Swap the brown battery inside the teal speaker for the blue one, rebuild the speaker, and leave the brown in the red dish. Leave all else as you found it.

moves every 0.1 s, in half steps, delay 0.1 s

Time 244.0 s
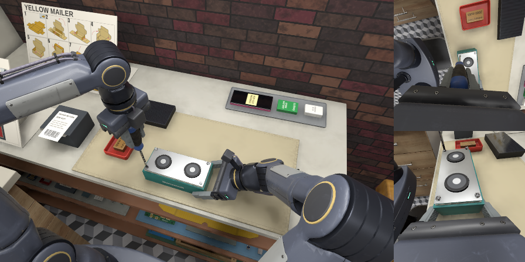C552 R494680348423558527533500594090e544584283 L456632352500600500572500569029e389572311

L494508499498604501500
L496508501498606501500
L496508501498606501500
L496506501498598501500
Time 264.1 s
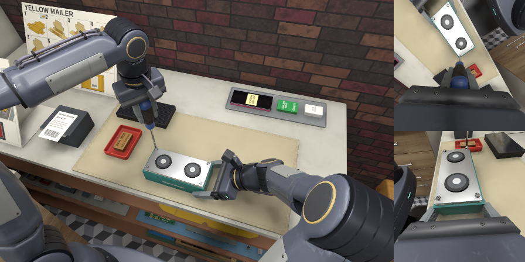C552 R494680348423558527533500594090e544584283 L462631369500600500425500434029e403571317

L496498498502396499500
L496500498502396499500e501498497
L498498497500396500500
L497498499500396500500
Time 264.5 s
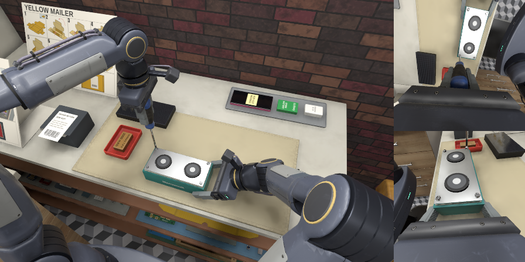C552 R494680348423558527533500594090e544584283 L462631369500600500494500400029e404571316

L498500497500406500500
L498508497500440500500
L499512498502478499500
L499508498500496500500
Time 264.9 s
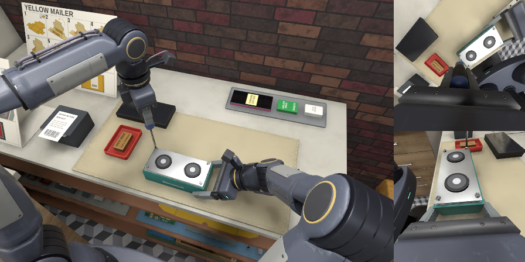C552 R494680348423558527533500594090e544584283 L462632368500600500548500412029e405570315

hold
hold
hold
L499506498500544500500
